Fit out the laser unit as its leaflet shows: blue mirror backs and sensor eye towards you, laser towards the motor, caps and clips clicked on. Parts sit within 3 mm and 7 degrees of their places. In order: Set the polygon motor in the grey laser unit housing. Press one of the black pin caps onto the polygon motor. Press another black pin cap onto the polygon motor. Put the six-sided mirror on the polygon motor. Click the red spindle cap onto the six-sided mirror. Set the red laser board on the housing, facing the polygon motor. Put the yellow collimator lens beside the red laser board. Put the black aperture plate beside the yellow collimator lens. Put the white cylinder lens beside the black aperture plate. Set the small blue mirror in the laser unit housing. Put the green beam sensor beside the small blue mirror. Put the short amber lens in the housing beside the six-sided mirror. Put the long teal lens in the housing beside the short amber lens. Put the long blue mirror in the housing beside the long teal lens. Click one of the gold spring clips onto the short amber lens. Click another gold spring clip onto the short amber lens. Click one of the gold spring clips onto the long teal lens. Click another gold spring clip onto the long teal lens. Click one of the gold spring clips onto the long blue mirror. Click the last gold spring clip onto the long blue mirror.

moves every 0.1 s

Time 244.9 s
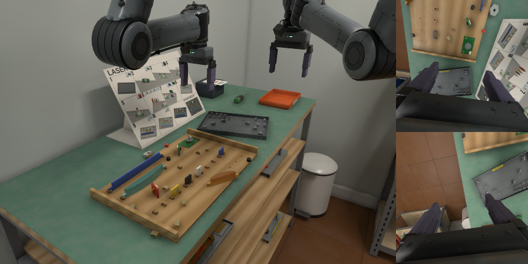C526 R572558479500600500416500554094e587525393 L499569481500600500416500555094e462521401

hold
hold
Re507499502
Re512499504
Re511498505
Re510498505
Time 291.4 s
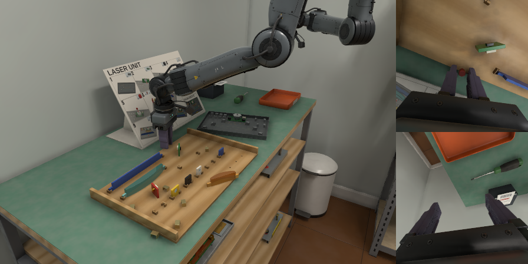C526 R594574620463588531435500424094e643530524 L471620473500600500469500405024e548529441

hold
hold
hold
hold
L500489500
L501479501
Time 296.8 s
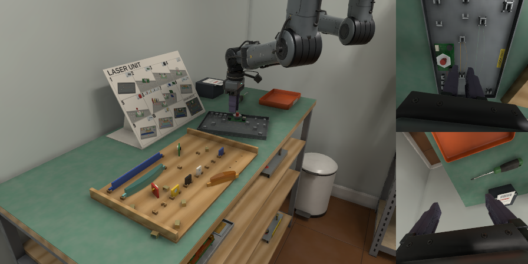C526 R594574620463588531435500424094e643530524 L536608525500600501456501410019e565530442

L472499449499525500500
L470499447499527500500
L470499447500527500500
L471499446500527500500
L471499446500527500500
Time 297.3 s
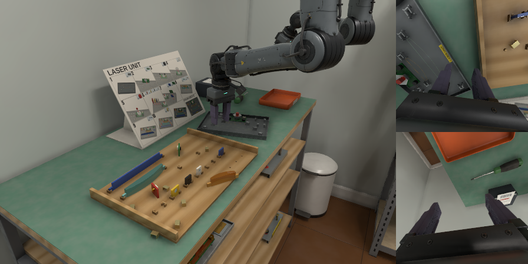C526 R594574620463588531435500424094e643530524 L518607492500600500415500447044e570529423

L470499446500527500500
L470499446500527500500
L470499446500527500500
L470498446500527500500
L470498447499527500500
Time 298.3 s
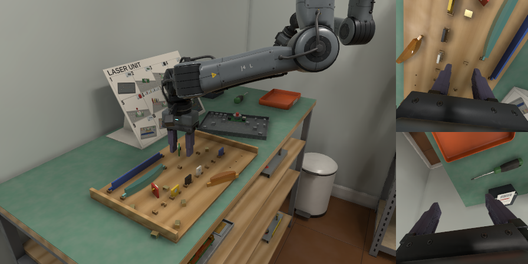C526 R595574620463588531435500424094e643530524 L487605436500600500409500542044e564528417

L470498446500527500500
L472498450500525501500
L475498456500522501500
L481500465500518500500
L486503474499513500500
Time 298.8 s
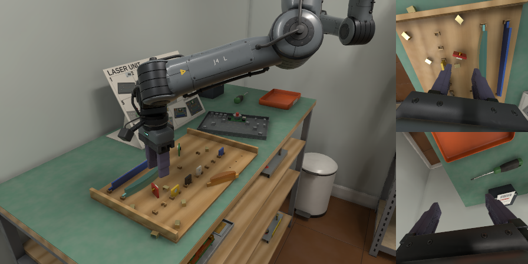C526 R594574620463588531435500424094e643530524 L472605409500600500439500579044e547520399

L491505482499508500500
L496507491500504500500
L498506497
L500504500
hold
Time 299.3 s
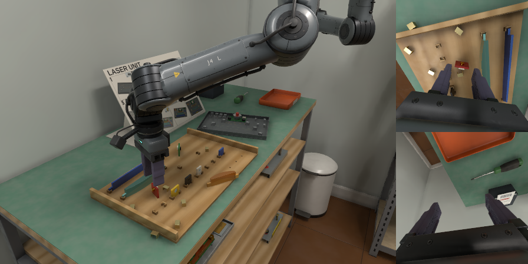C526 R594574620463588531435500424094e643530524 L471608405500600500443500582044e543517396

hold
L500507500
L500514500
L500516500
L500514500
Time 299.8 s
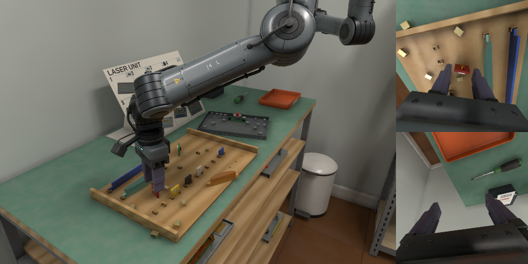C526 R594574620463588531435500424094e643530524 L471613405500600500443500582044e542517396

L500510500
L500507500
hold
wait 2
L500500500500500500460
L500500500500500500460
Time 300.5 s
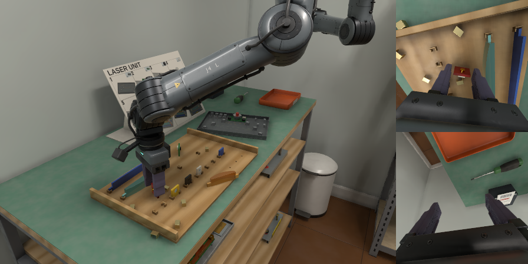C526 R594574620463588531435500424094e643530524 L471616405500600500443500582044e542517396

L500500500500500500460
hold
L500500500500500500466
hold
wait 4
L500490500e504502502
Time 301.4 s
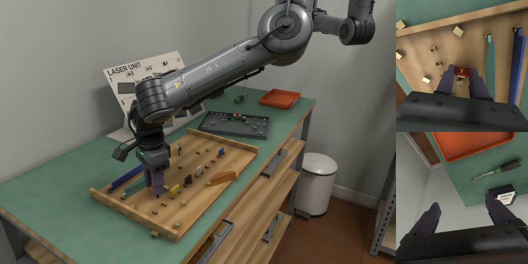C526 R594574620463588531435500424094e643530524 L471616405500600500443500582033e542517396

L500479502500499500500
L502474506500497500500
L504474513500494500500
L509483526500488499500
L514493540500481499500
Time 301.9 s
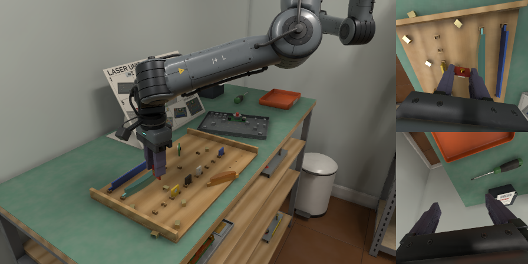C526 R594574620463588531435500424094e643530524 L473604411500600500435500576033e547520400

L517498552500476500500e520519538
L518500558500473500500e524519544
L519501560500472500500
L519500559500472500500
L519500559501472500500
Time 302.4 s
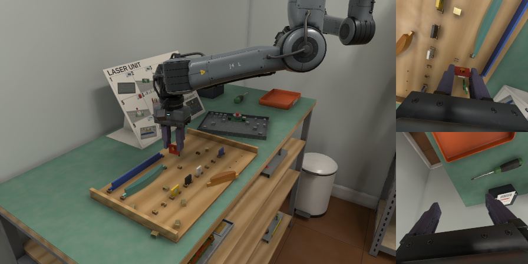C526 R594574620463588531435500424094e643530524 L482603442500600500406500535033e559528420

L519500559501473500500
L519500559500473500500
L519500559500472500500
L519500559500472500500
L519500559500472500500
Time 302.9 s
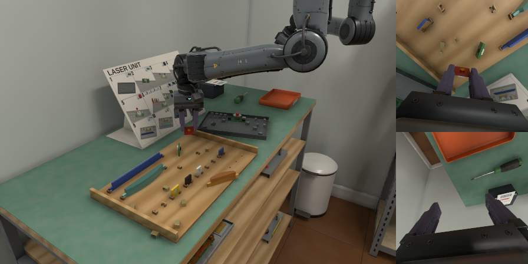C526 R594574620463588531435500424094e643530524 L493603475500600500402500482033e565530428

L519500559500472500500
L519500559501472500500
L519500559501473500500
L519500559500473500500
L519500559500472500500
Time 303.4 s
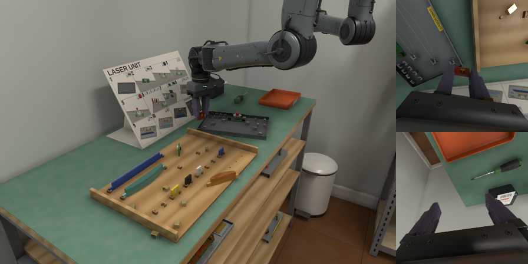C526 R595574620463588531435500424094e643530524 L502603504500600500421500438033e558530438

L519500558500472500500
L518500557500473501500
L517500554501475501500
L514504545501479500500
L511509533500484500500
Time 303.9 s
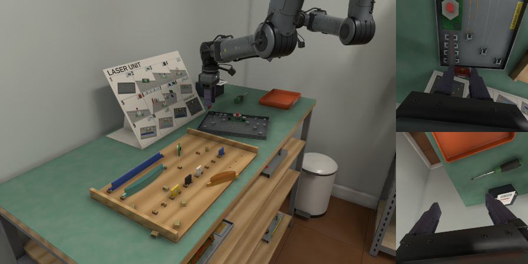C526 R595574620463588531435500424094e643530524 L512604537500600500465500406033e553527459

L506515519500491500500
L503519508501496500500
L501516501
L500510501
hold
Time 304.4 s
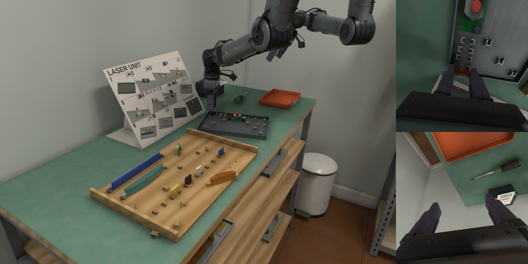C526 R595574620463588531435500424094e643530524 L514612542500600500473500404033e552524467

L500501500
hold
hold
L500502499499500499500
L500503499499500498500e494499501
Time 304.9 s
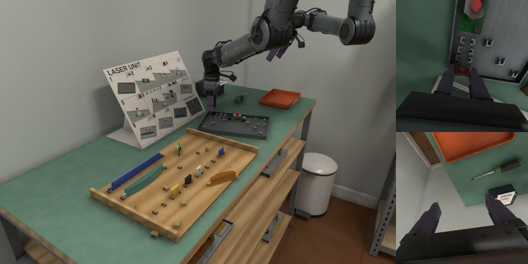C526 R595574620463588531435500424094e643530524 L514613542501600500473500404033e552524468

L500504500e493499501
L499505499500500499500e495499501
L500506500
L500507500
L500506500
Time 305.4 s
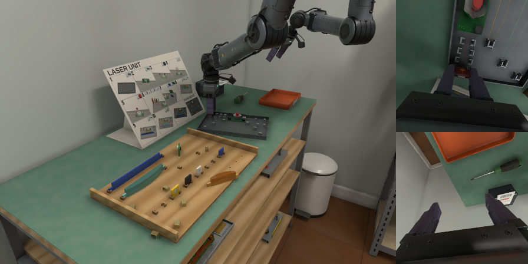C526 R594574620463588531435500424094e643530524 L514616542502600499473500404033e550523469

L500504500
L500502500
hold
hold
L500500500
hold
hold
hold
L500500500500500500510
L500500500500500500506
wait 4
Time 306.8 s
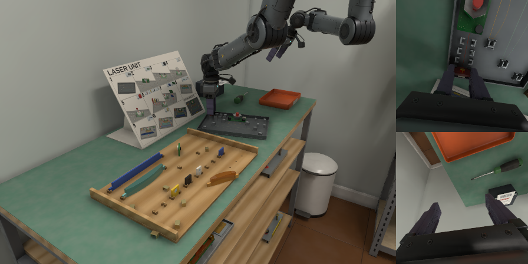C526 R594574620463588531435500424094e643530524 L514617542502600500473500404033e549523469

hold
hold
L500496500
L500487500
L500480497
